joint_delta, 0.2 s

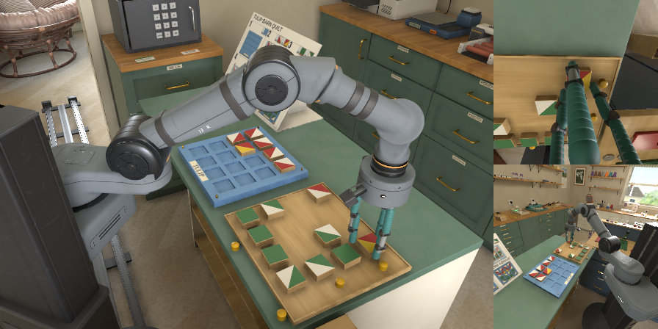R joints 73 0 51 66 -20 74 -96, 246 -600 31, 1 0 -100, 3 -100 0, 54. Torso joints 732. Base. Camera -411 -568 671, 76 29 -58, 36 -93 0

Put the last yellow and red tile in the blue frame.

R500498482487486538488490 B500500500
